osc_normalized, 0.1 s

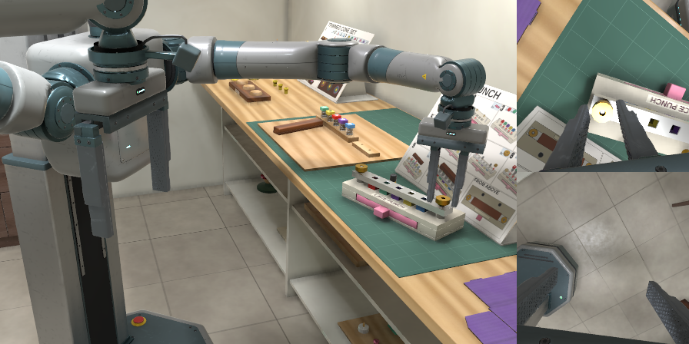R 400 -451 1072, 0 0 -100, 0 -100 0, 128. L 779 121 887, 0 1 -100, -99 12 0, 39. Base. Camera 774 -987 1382, -32 86 -39, 94 35 0

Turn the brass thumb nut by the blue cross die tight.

[0.000, 0.000, 0.000, 0.000, 0.000, 0.000, -1.00, 0.001, -0.004, -0.001, 0.000, -0.003, 0.313, 0.39, 0.000, 0.000, 0.000]
